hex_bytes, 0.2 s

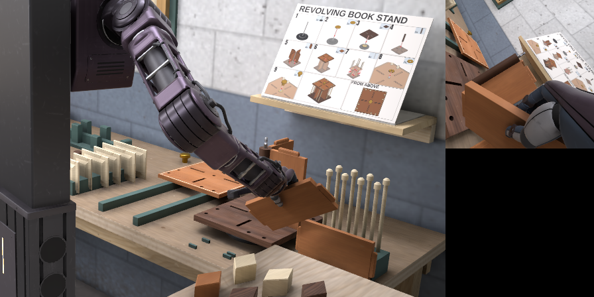R 166 517 1439, 35 83 44, 9 -49 86, 6, tips 14 29 105, 19 47 106, 4 47 104, -11 46 102, -22 44 92. Base. Camera 696, 2 27 96, 100 -6 0

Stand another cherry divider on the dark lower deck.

8E58907B37696F969BFFF800800800800800800800800800800800800800800800800800800
